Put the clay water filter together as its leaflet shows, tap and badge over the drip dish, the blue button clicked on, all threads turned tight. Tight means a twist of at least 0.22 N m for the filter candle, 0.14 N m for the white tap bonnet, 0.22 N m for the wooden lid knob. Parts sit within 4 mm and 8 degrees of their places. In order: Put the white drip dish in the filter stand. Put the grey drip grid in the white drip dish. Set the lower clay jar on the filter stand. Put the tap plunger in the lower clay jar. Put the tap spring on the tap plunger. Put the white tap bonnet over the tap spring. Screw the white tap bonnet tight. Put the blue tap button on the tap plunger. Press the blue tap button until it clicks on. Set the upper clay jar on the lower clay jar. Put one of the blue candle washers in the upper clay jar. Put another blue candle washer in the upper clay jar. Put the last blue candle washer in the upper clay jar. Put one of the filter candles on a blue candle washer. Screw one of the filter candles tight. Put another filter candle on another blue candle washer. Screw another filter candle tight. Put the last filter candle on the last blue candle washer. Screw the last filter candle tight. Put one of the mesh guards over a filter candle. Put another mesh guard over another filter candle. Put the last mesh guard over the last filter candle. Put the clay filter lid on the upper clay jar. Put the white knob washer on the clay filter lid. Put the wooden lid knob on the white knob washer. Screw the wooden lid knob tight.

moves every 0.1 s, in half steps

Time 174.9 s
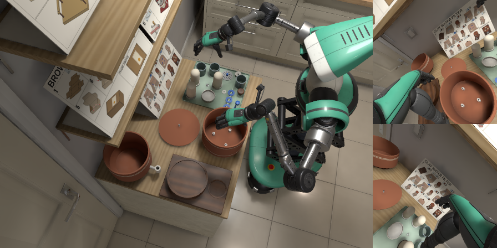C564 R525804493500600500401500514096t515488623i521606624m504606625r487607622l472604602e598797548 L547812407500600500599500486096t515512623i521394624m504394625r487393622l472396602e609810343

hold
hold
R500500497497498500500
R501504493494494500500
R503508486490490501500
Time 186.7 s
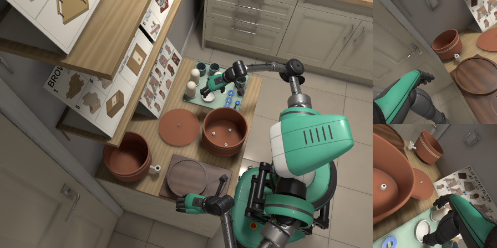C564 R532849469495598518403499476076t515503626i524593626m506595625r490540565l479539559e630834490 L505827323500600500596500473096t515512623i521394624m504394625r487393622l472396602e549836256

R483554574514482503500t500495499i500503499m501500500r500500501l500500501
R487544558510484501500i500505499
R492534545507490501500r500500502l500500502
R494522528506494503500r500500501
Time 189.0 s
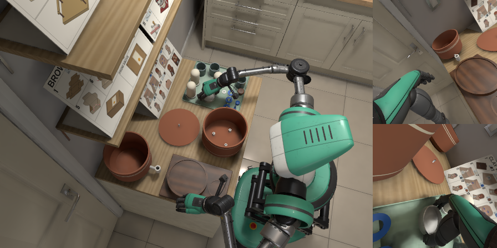C564 R528878481491597524406500465072t516503624i524590625m507590626r490540566l478539559e638833489 L505827323500600500596500473096t515512623i521394624m504394625r487393622l472396602e549836256

Rt500504500i500499500m500499499
Rt500510500i500497500m500496499r500500498l501500499
Rt501516500i500495500m500493499r500500497l501500497
R503498500t501516500i499493501
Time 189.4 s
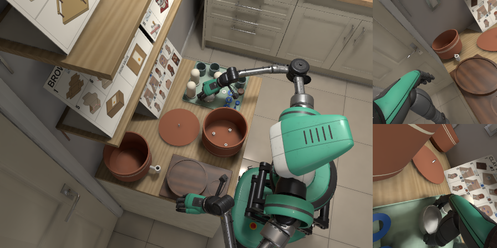C564 R528878481491597524406500465070t515505624i524590625m506590625r490540564l479539558e638833489 L505827323500600500596500473096t515512623i521394624m504394625r487393622l472396602e549836256

Rt501516500i499492501m500491500r500500497l501500497
Ri499491500r500500497l501500497
R500500500
Rr500500497l500500498
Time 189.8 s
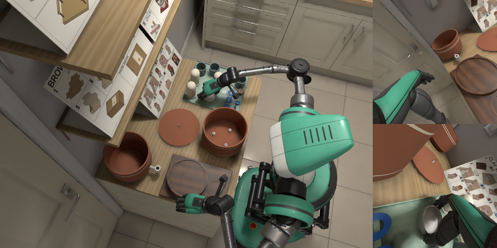C564 R528878481491597524406500465069t516505624i523589625m506589625r490540561l479539555e638833489 L505827323500600500596500473096t515512623i521394624m504394625r487393622l472396602e549836256

R500498500
R500494500i500493500m500492499r500501497l500501498
R500474500
R500446500
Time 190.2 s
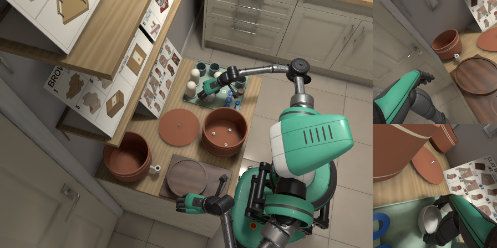C564 R528875481491597524406500465069t516505624i524589625m506589625r491540558l479540552e638833489 L505827323500600500596500473096t515512623i521394624m504394625r487393622l472396602e549836256

R500416497t500517499r499501499l500501499
R501400493
R504394484
R508394472r500501499l500501499
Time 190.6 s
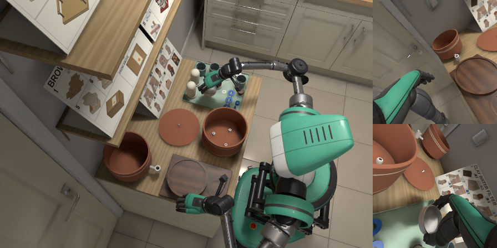C564 R529855479491597524406500465069t515505624i524589625m506589625r490541557l479541552e635833489 L505827323500600500596500473096t515512623i521394624m504394625r487393622l472396602e549836256

R516402453e467502501
R523416435501496499500e467498501
R528434418501492499500i499492500r500502499
R531452407499488499500
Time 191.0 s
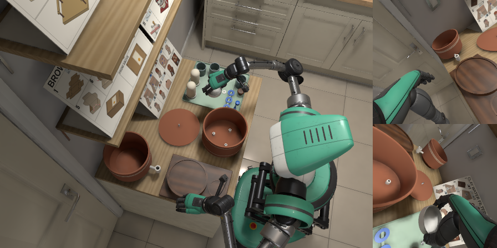C564 R534839465490596525408501462069t515505624i524589625m506589625r490543556l478542551e629833490 L505827323500600500596500473096t515512623i521394624m504394625r487393622l472396602e549836256

R534464401497488500500
R537476398499490499500
R537482395500492500500
R535484397500492500500
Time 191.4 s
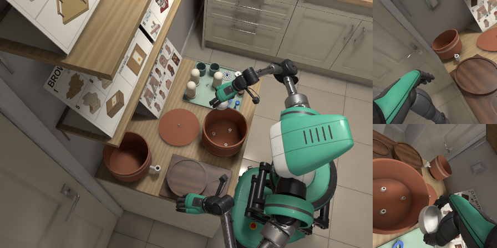C564 R541834444488596524410500456069t515505624i524589625m506589625r490543556l478542551e622834489 L505827323500600500596500473096t515512623i521394624m504394625r488393622l472396602e549836256

R534484395499490499500 L500500500
R532484394499490499500
R528484393499490499500
R521484394500490500500e408478470
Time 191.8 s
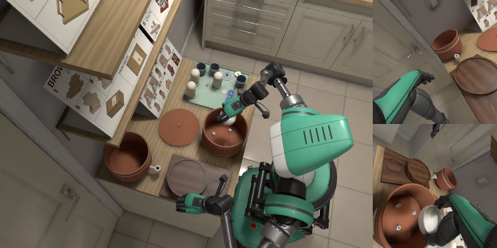C564 R548831422487597523414500450069t515505624i524589625m506589625r490543556l478542551e607834486 L505827323500600500596500473096t515512623i521394624m504394625r488393622l472396602e549836256

R514482393500490500500e414456468
R507482391499490499500e414446459
R500482390499490499500e418438452
R490482391497490500500e418442438
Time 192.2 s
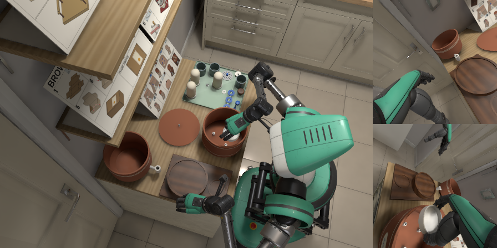C564 R549828400486596522417501444069t515505624i524589625m506589625r490543556l478542551e588824478 L505827323500600500596500473096t515512623i521394624m504394625r488393622l472396602e549836256

R483480393499492501500e419450431
R477482393499492501500e422460422
R472482395499490501500
R469484395499490501500
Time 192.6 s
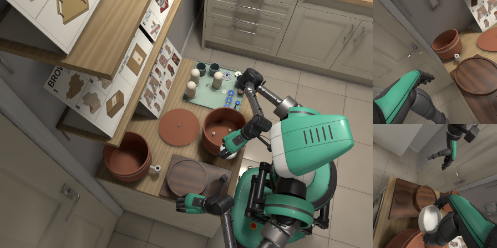C564 R544824378485597521421501439069t515505624i524589625m506589625r490543556l478542551e573814462 L505827323500600500596500473096t515512623i521394624m504394625r488393622l472396602e549835256

R467494397499490501500
R467510397499488501500
R472534407497488500500e473486442
R476562422e484490462
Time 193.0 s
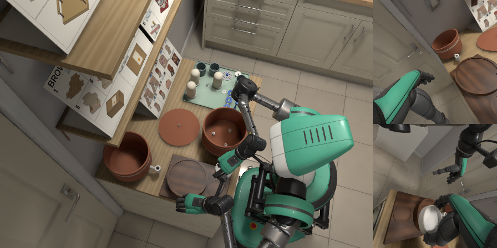C564 R538828358484597520426502433069t515505624i524589625m506589625r490543556l478542551e564810446 L505828323500600500596500473096t515512623i521394624m504394625r487393622l472396602e549835256

R480584446
R487600467499498501500
R496608484
R499610496
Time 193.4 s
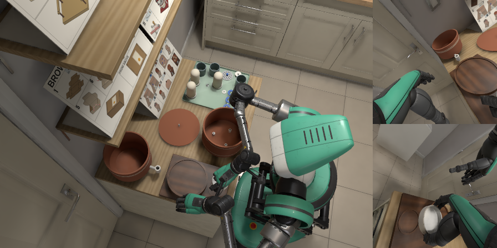C564 R536849351483597520426501432069t515505624i524589625m506589625r490543556l478542551e561815443 L505827323500600500596500473096t515512623i521394624m504394625r487393622l472396602e549836256

R500602500e499546516
R501590501e500538511
R503572500e500532508
R501554501e501526507
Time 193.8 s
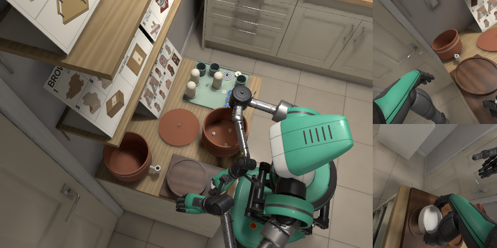C564 R536866351483597519426501432069t515505624i524589625m506589625r490543556l478542551e561824444 L505827323500600500596500473096t515512623i521394624m504394625r487393622l472396602e549836256

R501534501
hold
hold
R500498500
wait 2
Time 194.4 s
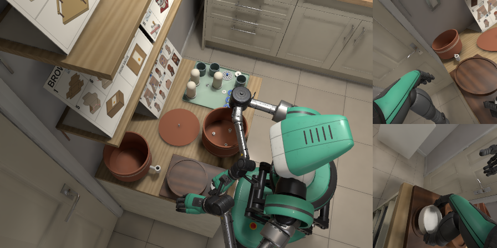C564 R536869351483597519426501432069t515505624i524589625m506589625r490543556l478542551e561826445 L505827323500600500596500473096t515512623i521394624m504394625r487393622l472396602e549836256

R497508500
R496518501t501516499i499492500
R496522501
R496518501
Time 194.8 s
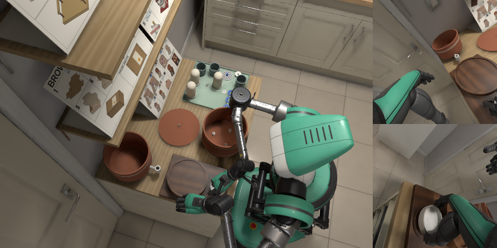C564 R535871352483597519426501432069t515505624i523589625m506589625r490543556l478542551e561827445 L505827323500600500596500473096t515512623i521394624m504394625r487393622l472396602e549836256

R499510501
hold
hold
hold
R500502500
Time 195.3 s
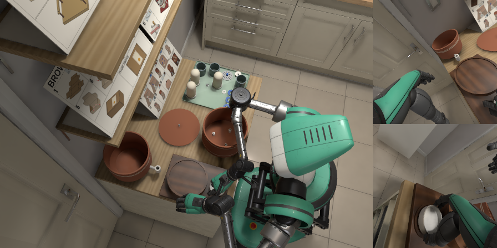C564 R535873352483597519426501432069t515505624i523589625m506589625r490543556l478542551e561828445 L505827323500600500596500473096t515512623i521394624m504394625r488393622l472396602e549835256

R500506500
R500508500
R501506499
R501504499
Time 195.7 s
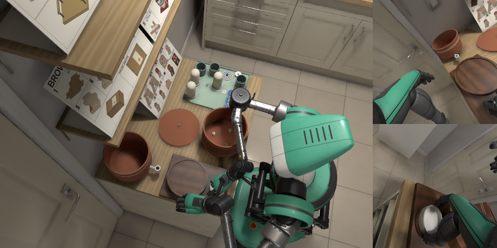C564 R535875352483597519426501432069t515505624i523589625m506589625r490543556l478542551e561829445 L505827323500600500596500473096t515512623i521394624m504394625r487393622l472396602e549836256

R500506500
hold
R500500500
R501498501
hold
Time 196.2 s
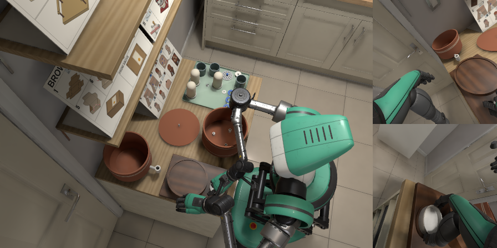C564 R535875352483597519426501432069t515505624i523589625m506589625r490543556l478542551e561829445 L505827323500600500596500473096t515512623i521394624m504394625r487393622l472396602e549836256

hold
R500500500
hold
Rt501515500i499493501m501493500
R501500501500498500500t500507500i500497500m500497500
R501498501500496500500t500499500i500501500m499500500
R500498500500498500500m500501500
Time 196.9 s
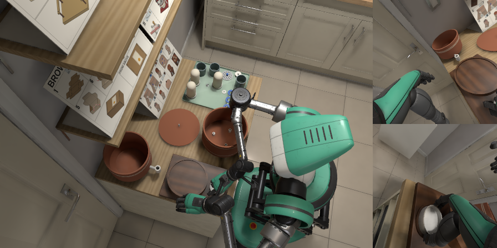C564 R535875352483597519427500431071t515504624i523590625m506590625r490543556l478542551e561829446 L505827323500600500596500473096t515512623i521394624m504394625r487393622l472396602e549836256

R500498500500502500500t500498500i500502500m500502500
R500490500t500498500i500502500m500502500
R501478499t500496500i500504500m500504500
R501456499t500494500i500506500m500506500r500498504l500499504
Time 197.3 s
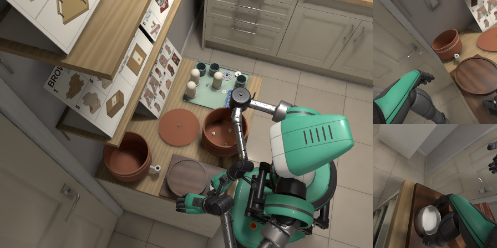C564 R535873352483597519427500432077t515501624i523593625m506592625r490543556l478542551e561828445 L505827323500600500596500473096t515512623i521394624m504394625r487393622l472396602e549836256

R500432500t500501500i500498500m500499500r500497509l501497508
R499410504t500511500i500490500m500491500r500497510l501498508
R500396508t500514500i500488500m500488500
R499392524t499513500i500488500m500488500l500500502e511450514
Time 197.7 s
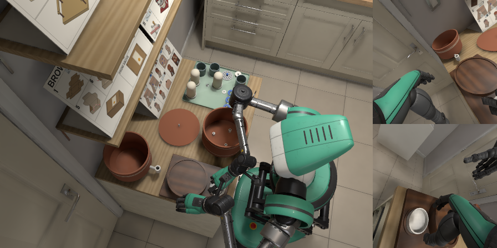C564 R535856352483597519427500432064t515508624i523586625m506587626r490540566l479539559e561822445 L505827323500600500596500473096t515512623i521394624m504394625r487393622l472396602e549836256

R497396542500502500500t500512500i500488500m500488500e520450528
R496416558497512500500t500511500i500488500m500488500e524466538
R496440569496526501500t500509500i500488500m500488500
R493462583496536501500t500509500i500495500m500495500
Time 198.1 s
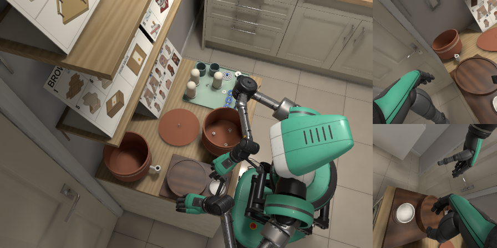C564 R534839363484597519421499438036t515521624i524571625m506572626r490540566l479539560e566814452 L505827323500600500596500473096t515512623i521394624m504394625r487393622l472396602e549836256

R493476595494538500500t500507500i500495500m500494500
R494490605494538500500t500502500i500497500
R493500612494536500500t500499500i500499500m500499500
R492506613496536501500t500504499i500497499m500497499r500500499l500500499e562512568
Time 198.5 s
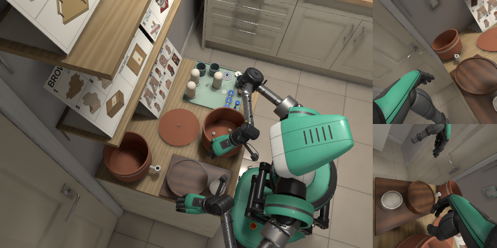C564 R533836384488598518408496461026t515526624i523567625m506567626r490540566l479539560e575816465 L505827323500600500596500473096t515512623i521394624m504394625r487393622l472396602e549836256

R493506615497536500500t500502500i500499500m500499500l501500500
R493506615497536500500t500503499i500498499m500497499
R493506615494534500500t501507498i500496499m500496498r500501498l500501498
R494506613496534501500t500499500i500501500m501500500r500500501l499500500
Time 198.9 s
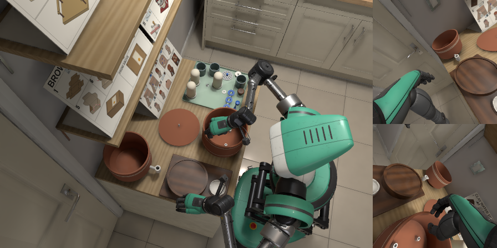C564 R531838407492598517401495486019t515530623i523564624m506564624r490540565l479539559e590820478 L505827323500600500596500473096t515512623i521394624m504394625r487393622l472396602e549836256

R497506613496536501500t500502500i500500501m500499500r500501500l500500499
R500506613496536501500t500505500i500498500m500498500r500501498l500500498e579508537
R503506613496536501500t500498501i500501500m500502500r500500499l501500500
R510506615496536501500m500503501r500499501l500500502
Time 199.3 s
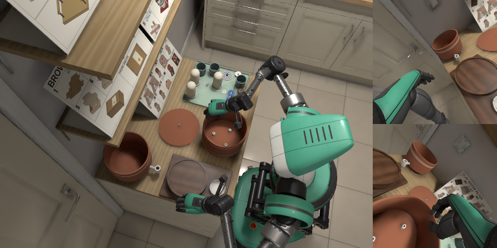C564 R530839428495599515401494508014t516533623i524563625m506562624r490541564l478539557e606822486 L505827323500600500596500473096t515512623i521394624m504394625r487393622l472396602e549835256

R516508615494536500500r500500502l500500502
R520506613494536500500r500500501l500500501
R526506610494536500500
R530506609496536501500
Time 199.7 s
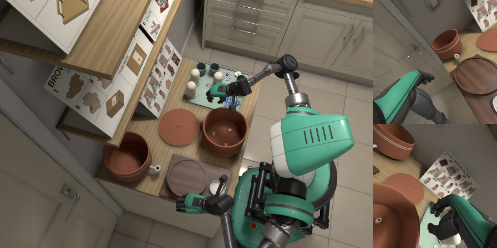C564 R534840454498599511407495536022t515528624i524566625m506566625r490540566l479539559e622824489 L505827323500600500596500473096t515512623i521394624m504394625r487393622l472396602e549835256

R534506607496536501500
R537506607496536501500
R540508607496536501500
R538506609496534501500
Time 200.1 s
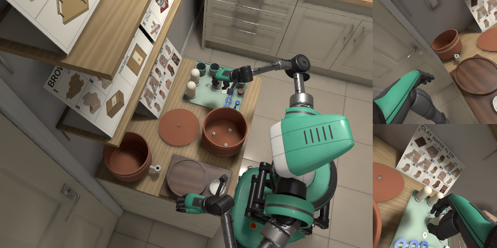C564 R541842473499600507417495556022t515528624i524566625m506566625r490540566l479539559e637825489 L505827323500600500596500473096t515512623i521394624m504394625r487393622l472396602e549835256

R540506607494534500500
R540510607494534500500
R538516606496536501500
R535526600496536501500
